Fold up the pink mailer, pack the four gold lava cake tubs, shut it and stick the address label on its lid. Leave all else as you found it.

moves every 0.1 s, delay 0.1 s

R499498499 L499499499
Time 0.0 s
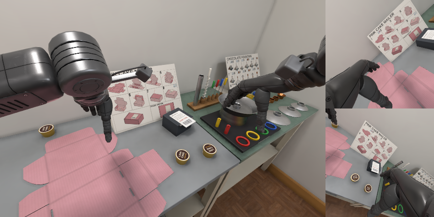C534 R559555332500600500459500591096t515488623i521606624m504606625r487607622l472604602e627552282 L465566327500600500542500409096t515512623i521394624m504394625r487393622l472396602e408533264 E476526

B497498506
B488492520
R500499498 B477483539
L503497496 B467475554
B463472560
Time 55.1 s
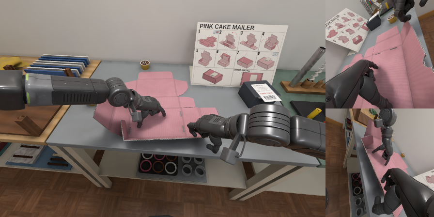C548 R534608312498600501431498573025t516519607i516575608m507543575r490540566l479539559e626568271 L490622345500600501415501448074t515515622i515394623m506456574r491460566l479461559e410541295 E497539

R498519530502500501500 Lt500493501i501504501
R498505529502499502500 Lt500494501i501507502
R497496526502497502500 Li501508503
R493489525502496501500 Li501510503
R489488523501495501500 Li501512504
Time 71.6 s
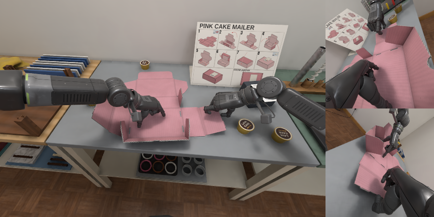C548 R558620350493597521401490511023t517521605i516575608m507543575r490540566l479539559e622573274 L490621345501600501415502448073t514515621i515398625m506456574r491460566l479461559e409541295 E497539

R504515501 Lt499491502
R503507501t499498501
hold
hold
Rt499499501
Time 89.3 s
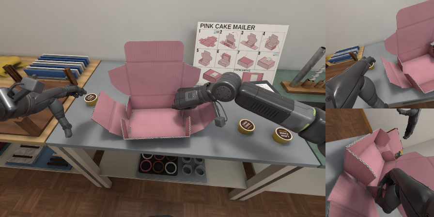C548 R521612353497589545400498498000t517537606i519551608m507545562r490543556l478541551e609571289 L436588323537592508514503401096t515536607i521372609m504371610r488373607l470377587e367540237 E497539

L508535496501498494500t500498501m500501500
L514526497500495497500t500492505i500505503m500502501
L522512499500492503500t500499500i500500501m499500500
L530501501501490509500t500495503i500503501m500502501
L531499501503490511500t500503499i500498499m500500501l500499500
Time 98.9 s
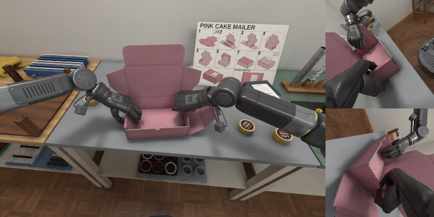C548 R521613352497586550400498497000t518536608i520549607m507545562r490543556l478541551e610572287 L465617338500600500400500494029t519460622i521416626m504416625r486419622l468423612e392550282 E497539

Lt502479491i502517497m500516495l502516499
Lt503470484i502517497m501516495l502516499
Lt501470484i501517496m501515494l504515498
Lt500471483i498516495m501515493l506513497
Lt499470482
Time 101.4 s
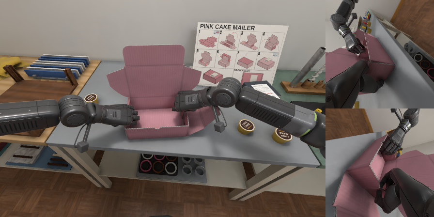C548 R521613352497586550400498497000t518536608i520549607m507545562r490543556l478541551e610572288 L465619339501587550400504495006t516454623i521434624m504432625r488433621l472433609e383548273 E497539

Rt502524484
Lr500501500
Rt501516491i503486489
Rt500504498i501496498 L499510499
Rt500499500i500501500 L499509499r500501500
R500499501t500498500 L500508499
Rt500498500i499502500 L500507499503500502500r500502500
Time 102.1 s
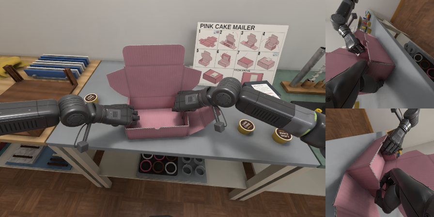C548 R521613352497587550400498497000t518535608i520550607m507545562r490543556l478541551e611572287 L465619339501587549400504495006t516454623i521434624m504432625r488433622l472433609e383548273 E497539

Rt500497500i499503501 Lm500501500
R500496500t500493501i499510501m500499503r500499502l500499501
R500489499t499490500i498515500m500499504r500500504l501497503
R501482498t499489500i498516500m500499508r500499504l501498505 Lr500503499
R502474497t499494499m500498508r500497504
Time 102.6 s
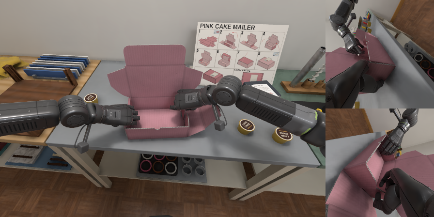C548 R521611352497586550400498497012t517526608i518562607m507544565r490543559l478539553e610572288 L465619338501587550400504495006t516454623i521434624m504432625r487433622l472433609e383548273 E497539

R503470496498499501500t500499498m499499507r500497504
R507468495496499502500r500499504l500501503 Lr500502499
R513470495493498503500m500501502r500500504l500500504
R519473494489498505500r500500502l500500503
R522477493486497506500r500500502
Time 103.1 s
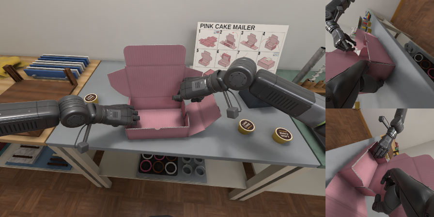C548 R525597350493590544400495496018t517523606i517570608m506543573r490540565l478539559e613566287 L465619338501587550400504495006t516454623i521434624m504432625r487433622l472433609e383548273 E497539

R524480493484497507500
R525480492484496507500
R525480492484496507500 Ll500501500
R523482493486496507500
R513489496491498504500
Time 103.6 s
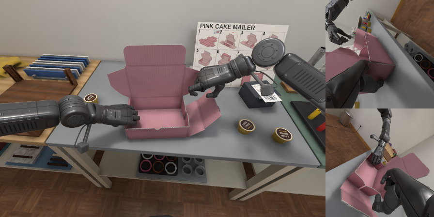C548 R536587345481596518402482493018t517523606i517570608m507544574r490540566l478539559e616563284 L465619338501587550400504495006t516454623i521434624m504432625r487433622l472433609e383548273 E497539

hold
hold
R500500499500500500500
Li500504500
hold
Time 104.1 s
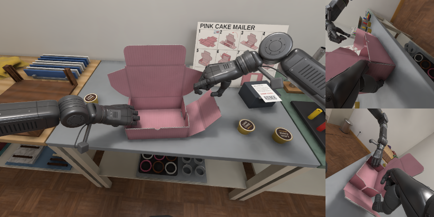C548 R538585345478597513403479493018t517523606i517570608m507544574r490540566l478539559e616563284 L465619338501587550400504495006t516454623i521434624m504432625r487433622l472433609e383548273 E497539

Rt500499502i500502503m500500502
Rt501493511i499511513m499501516r500499505l501499503 Li499504499
Rt502480517i501524517m498519539r499505532l502496516
Rt499470515i504531512m497543547r497534553l499514542 Lr500502500
Rt499473507i504521505m499554535r497557549l493547545
Rt497483500i504509500m500542514r499561525l492562528
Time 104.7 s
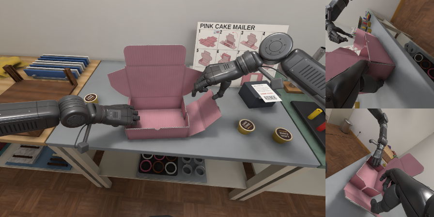C548 R538585345478597513403479493056t518505623i517594625m504558611r489544597l480536578e616563284 L465619338501587550400504495006t516454623i521434625m504432625r487433622l472433609e383548273 E497539

Rt498493498i502504499m500526501r500533505l494548505
Rm500512499r500516498l498527493 Lr501503499
Rr500507498
Ri500501500r500506499l500507497
Rm500501500 Lr500502499
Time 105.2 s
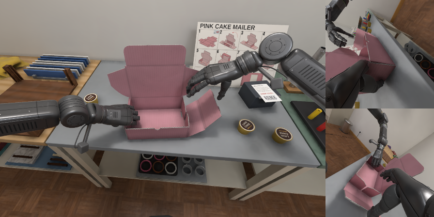C548 R538585345478597513403479493096t515488623i521606624m504605625r488604622l472602603e616563284 L465619338501587550400504495006t516454623i520434625m504432625r488433622l472433609e383548273 E497539

hold
hold
Li500504499r500501500
R509499499499500501500t500511501i500495501m500494500r500495500l500496502e504497497
R528500499495501503500t500516501i500490501m500489500r500489500l500491504e510498490
R544500498492501505500t500517501i500488501m500487500r500489500l500490505e513500485 Lr500502499
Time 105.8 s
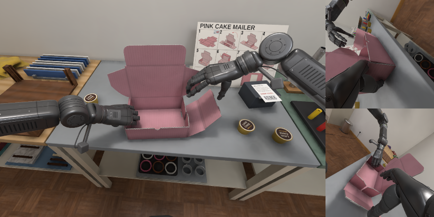C548 R539585344478597512403478493096t515490623i521605625m504605625r488606622l472602603e617563284 L466619338501587550400504495006t516454623i521434625m504432625r488433622l472433609e383548273 E497539

R551502498491501506500t500514500i500488500m500488500r500489500l500489503e513502483 Lt500491497m500501500l500502500
R549506498493500506500t500507500i500488500m500488500r500489500l500494501e511503485
R546513499495500507500t500506500i500488500m500488500r500489500l500495501e509505487 Lr500501500
R537521499496500507500t500506500i500499500m500499500l500499500
R526529500498500507500t501520498i500494500m500498500r500495500l500498500 Lt500490496
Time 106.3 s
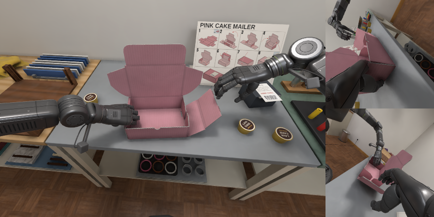C548 R561588344468595501405468497061t515510624i521585625m504585625r488588622l472587609e623563276 L465618338501587550400504495006t516454623i521434625m504433625r487433621l472433610e383548273 E497539

R508530500499500506500t500502500i500497500m500497500l500497500
R490526499500500504500t500510499i500491499m500494499r500497500l500497500 Lr500502500
R473516498500500503500t499491501i500499500m500496500
R462504498
R456493498
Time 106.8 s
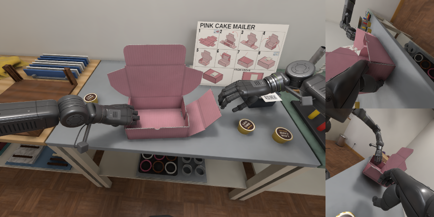C548 R563601343459591499409459498043t515521624i521578625m504580625r488582622l472583609e623570274 L465619338501587550400504495006t515454623i521434625m504433625r487433622l472433610e382548273 E497539

R455488498t500497500e493498510 Lr500503499
R455488497
R456491497
R456496497m500501500 Lr500502500
R457501498
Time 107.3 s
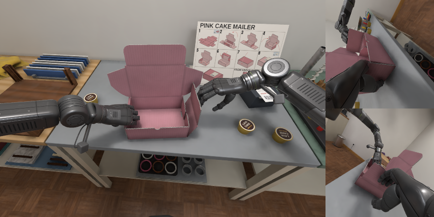C548 R541597342459591499409459498052t515513624i521580625m504580625r488581622l472583609e618571279 L465619338501586550400504495006t515454623i521434625m504433625r487433622l472433610e383548273 E497539

R462507498e487504513 Li500505498
R466512498500500498500 Lr501503499
R473515498501500495500
R478518498501500491500i500504500
R487520498500500488500i500504500
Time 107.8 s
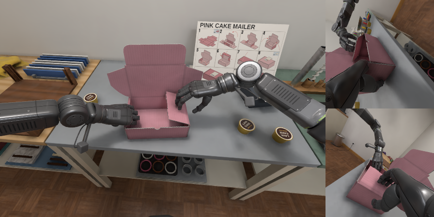C548 R523601341461592499408461498051t515513624i521578625m504581625r488581622l472583609e612572286 L465618338501586550400504495006t515454623i521434624m504433625r488434622l472433610e383548273 E497539

R494520499500500485500 Lr500502499
R500519499500500482500i500500501
R503517500501500482500i500499500
R506517500500500483500m500499501 Lt501490496r500502500
R509518500500500486500 Li500505499
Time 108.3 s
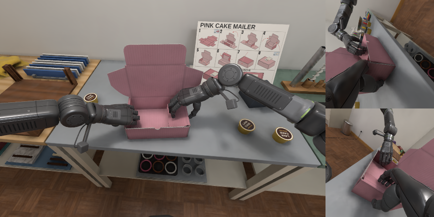C548 R521610341486599500401486497053t515513624i521581626m504582625r488581622l472583609e607569291 L466618338501586550400504495006t515454623i521434624m504433625r488433622l472433610e383548273 E497539

R509515500500500490500i500499500
R506508500m500498500 Ll501502499
hold
Ri500498500 Lr500503499
Rm499498500 Ll500501500
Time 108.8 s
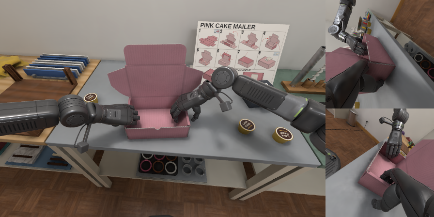C548 R524616341500600500400500497052t515513624i521581625m504581626r488581622l472583609e605568293 L466618338501586550400504495006t516454623i521434625m504433625r487433622l472433609e383548273 E497539

Rt501505500i500501500m500500499r500494500l500495500
Rt503520500r498489501l499484501
Rt503527498m500501500r498483497l499484501
Rt504529495i500488500m500489500r500488499l500484499
Rt504528492i502492502m499492503r501486497l501485498 Lr500502499
Rt504530488i501483497m500484495r502484495l502485497
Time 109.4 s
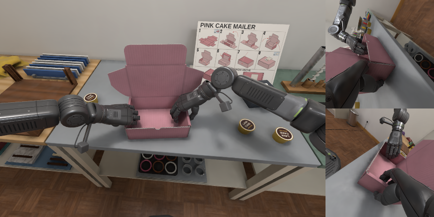C548 R524616341500600500400500497026t518535624i521576626m504577625r486572622l471568610e605568293 L466618338501586550400504495005t516454623i521434625m504433625r487433622l472433609e383548273 E497539

Rt504532485i501483496m500484494r501484495
Rt502533485i500483496m501484494l501485497
Rt501533484i499484495m501485493l502486496
R499499500t500533483i498484494m501486492l504487495
Rt500533481i498485493m501486491r501492497l506488495 Lr500502500
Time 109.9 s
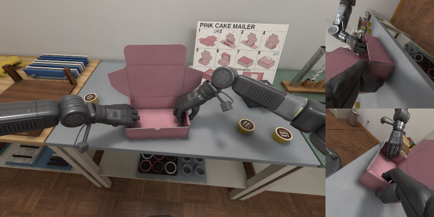C548 R525616341501600500400501496004t518541623i523560623m504560621r487560619l471559609e605568293 L465618338501586550400504495006t516454623i521434625m504432625r487433622l472432609e383548273 E497539

hold
hold
hold
R499500499508502503500t497501500i498507503m499509506r501506503l500507501e511498492 Lr500503499
R500502498516501506500t498506498i498505502r501505503
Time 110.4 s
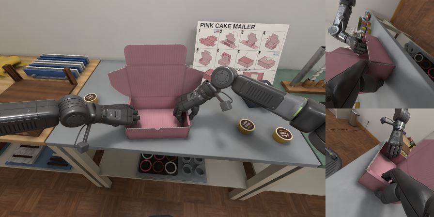C548 R525616341501600500400501496003t518539623i523558622m505558619r487558618l472557608e604568293 L466618338501586550400504495005t516454623i521434625m504432625r487433622l472432609e383548273 E497539

R500503496521500507500t499511496i498502501m499507504
R500505495520499507500i499498499l500502500
R499505495520498507500i500497499m500498499l500499500 Lr500502500
R499506496520498506500r500499500
R498506496520498506500t501510497m500499500
